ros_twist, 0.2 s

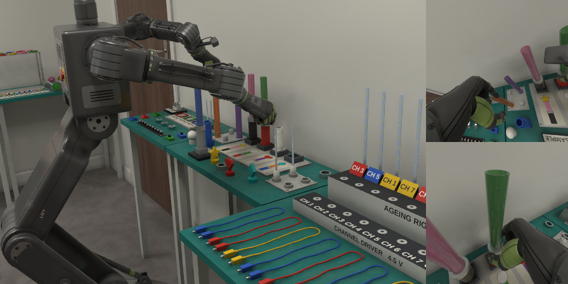R 607 32 861, 35 42 -84, 76 -65 0, 17, tips 14 24 124, 15 69 125, 7 44 68, -10 40 61, -21 40 55. L 478 199 986, 0 0 -100, -86 -51 0, 20, tips 15 -22 124, 15 -72 125, 7 -44 74, -10 -40 66, -21 -39 60. Base. Camera -184 -1518 1352, 34 89 -31, 93 -37 -6

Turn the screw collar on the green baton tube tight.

right_twist: {linear: {x: -0.002, y: 0.005, z: -0.001}, angular: {x: 0.03, y: -0.01, z: -0.82}}
right_gripper: {position: 0.003}
right_thumb: {thumb_x: -0.010, thumb_y: -0.061, thumb_z: 0.017}
right_index: {index_x: -0.006, index_y: 0.057, index_z: 0.015}
right_middle: {middle_x: 0.000, middle_y: 0.000, middle_z: 0.011}
right_ring: {ring_x: 0.000, ring_y: 0.000, ring_z: 0.008}
right_little: {little_x: 0.000, little_y: -0.002, little_z: 0.008}
left_twist: {linear: {x: 0.001, y: 0.008, z: -0.002}, angular: {x: 0.00, y: 0.00, z: 0.00}}
left_gripper: {position: 0.020}
left_thumb: {thumb_x: 0.000, thumb_y: 0.000, thumb_z: 0.000}
left_index: {index_x: 0.000, index_y: 0.000, index_z: 0.000}
left_middle: {middle_x: 0.000, middle_y: 0.000, middle_z: 0.000}
left_ring: {ring_x: 0.000, ring_y: 0.000, ring_z: 0.000}
left_little: {little_x: 0.000, little_y: 0.000, little_z: 0.000}
cmd_vel: {linear: {x: 0.000, y: 0.000}, angular: {z: 0.00}}
